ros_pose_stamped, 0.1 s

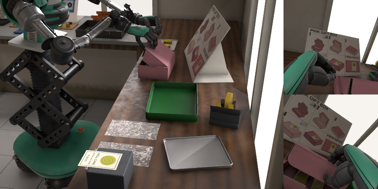R 561 24 894, 33 15 -93, 94 3 34, 37, tips 16 22 124, 21 73 125, 4 75 125, -13 75 122, -27 72 109. L 556 204 915, 52 -68 -51, -85 -37 -37, 0, tips 14 -41 124, 21 -51 126, 4 -51 125, -12 -51 121, -27 -53 109. Base. Camera 967 -1565 1481, -24 85 -46, 97 26 -2
right_pose: {position: {x: 0.5611, y: 0.0245, z: 0.8937}, orientation: {x: 0.676, y: 0.714, z: 0.171, w: 0.073}}
right_gripper: {position: 0.0366}
right_thumb: {thumb_x: 0.0155, thumb_y: 0.0223, thumb_z: 0.1241}
right_index: {index_x: 0.0207, index_y: 0.0732, index_z: 0.1255}
right_middle: {middle_x: 0.0043, middle_y: 0.0746, middle_z: 0.1254}
right_ring: {ring_x: -0.0127, ring_y: 0.0753, ring_z: 0.1215}
right_little: {little_x: -0.0275, little_y: 0.0719, little_z: 0.1088}
left_pose: {position: {x: 0.5560, y: 0.2039, z: 0.9148}, orientation: {x: 0.674, y: -0.548, z: 0.482, w: 0.116}}
left_gripper: {position: 0.0000}
left_thumb: {thumb_x: 0.0145, thumb_y: -0.0409, thumb_z: 0.1244}
left_index: {index_x: 0.0209, index_y: -0.0513, index_z: 0.1255}
left_middle: {middle_x: 0.0043, middle_y: -0.0506, middle_z: 0.1255}
left_ring: {ring_x: -0.0125, ring_y: -0.0510, ring_z: 0.1214}
left_little: {little_x: -0.0272, little_y: -0.0532, little_z: 0.1095}
base: {forward: 0.0000, left: 0.0000, turn_left: 0.000}

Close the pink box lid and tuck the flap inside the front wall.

right_pose: {position: {x: 0.5561, y: 0.0244, z: 0.8788}, orientation: {x: 0.662, y: 0.706, z: 0.220, w: 0.120}}
right_gripper: {position: 0.0200}
right_thumb: {thumb_x: 0.0155, thumb_y: 0.0267, thumb_z: 0.1234}
right_index: {index_x: 0.0207, index_y: 0.0703, index_z: 0.1248}
right_middle: {middle_x: 0.0044, middle_y: 0.0715, middle_z: 0.1247}
right_ring: {ring_x: -0.0127, ring_y: 0.0749, ring_z: 0.1215}
right_little: {little_x: -0.0275, little_y: 0.0707, little_z: 0.1088}
left_pose: {position: {x: 0.5608, y: 0.2061, z: 0.9157}, orientation: {x: 0.633, y: -0.617, z: 0.456, w: 0.103}}
left_thumb: {thumb_x: 0.0148, thumb_y: -0.0435, thumb_z: 0.1238}
left_index: {index_x: 0.0213, index_y: -0.0497, index_z: 0.1253}
left_middle: {middle_x: 0.0044, middle_y: -0.0502, middle_z: 0.1253}
left_ring: {ring_x: -0.0125, ring_y: -0.0512, ring_z: 0.1211}
left_little: {little_x: -0.0271, little_y: -0.0532, little_z: 0.1095}
base: {forward: 0.0000, left: 0.0003, turn_left: 0.000}
